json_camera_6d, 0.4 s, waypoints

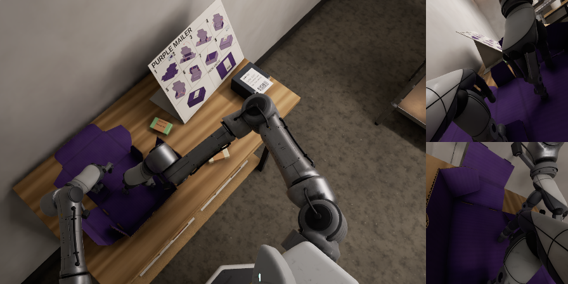R -270 174 1336, -3 43 90, -97 21 -14, 52, tips 11 4 133, 16 95 135, 7 47 78, -11 44 70. L -390 136 1332, 14 18 97, -48 87 -9, 27, tips 15 -22 122, 16 -83 124, 6 -47 80, -11 -43 71. Base. Camera 1303, 2 -43 -90
{"right": {"position": [-0.270, 0.174, 1.336], "rotation": [0.250, 0.876, -0.413, -0.968, 0.212, -0.135], "gripper": 0.052, "thumb": [0.011, 0.004, 0.133], "index": [0.016, 0.095, 0.135], "middle": [0.007, 0.047, 0.078], "ring": [-0.011, 0.044, 0.070]}, "left": {"position": [-0.390, 0.136, 1.332], "rotation": [0.867, 0.456, -0.203, -0.480, 0.872, -0.092], "gripper": 0.027, "thumb": [0.015, -0.022, 0.122], "index": [0.016, -0.083, 0.124], "middle": [0.006, -0.047, 0.080], "ring": [-0.011, -0.043, 0.071]}, "base": [0.000, 0.000, 0.000]}

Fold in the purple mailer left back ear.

{"right": {"position": [-0.268, 0.180, 1.351], "rotation": [0.248, 0.875, -0.416, -0.968, 0.215, -0.126], "gripper": 0.048, "thumb": [0.011, 0.007, 0.134], "index": [0.016, 0.096, 0.136], "middle": [0.007, 0.047, 0.078], "ring": [-0.011, 0.044, 0.069]}, "left": {"position": [-0.410, 0.148, 1.307], "rotation": [0.867, 0.455, -0.201, -0.479, 0.873, -0.091], "gripper": 0.032, "thumb": [0.014, -0.017, 0.123], "index": [0.016, -0.082, 0.124], "middle": [0.006, -0.047, 0.080], "ring": [-0.011, -0.044, 0.071]}, "base": [0.000, 0.000, 0.000]}
